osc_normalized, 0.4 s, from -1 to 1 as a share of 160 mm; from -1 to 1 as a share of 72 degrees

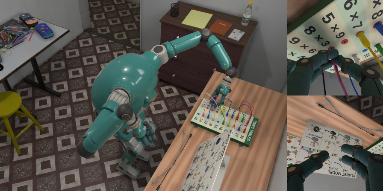R 366 -397 1079, 46 21 -86, -49 87 -4, 22, tips 0 -20 145, 12 19 146, -12 19 146. L 517 208 826, -11 -56 -82, 82 -51 24, 0, tips 0 7 144, 12 -2 146, -12 -12 147. Base. Camera 702 -1097 2193, -33 61 -72, 88 48 0

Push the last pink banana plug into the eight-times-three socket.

[0.000, 0.000, 0.000, 0.000, 0.000, 0.000, 0.64, 0.000, 0.000, 0.000, 0.000, 0.000, 0.000, 0.000, 0.000, 0.000, -0.013, 0.010, -0.107, 0.014, 0.008, 0.000, 1.00, 0.000, 0.000, 0.000, 0.000, 0.000, 0.000, 0.000, 0.000, 0.000, 0.000, 0.000, 0.000]
